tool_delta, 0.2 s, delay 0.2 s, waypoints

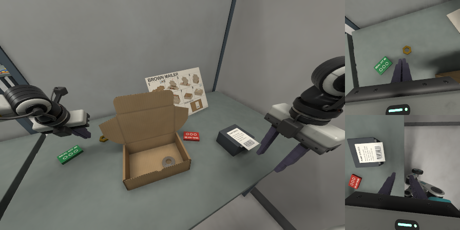R 307 325 210, 0 100 0, 28 0 -96, 50. L -374 366 352, -13 89 43, 96 0 29, 2. Base. Camera 1276, 0 59 81, 100 0 0

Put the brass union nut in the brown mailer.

R499499501500500500500 L526510532500488498540 B500500500
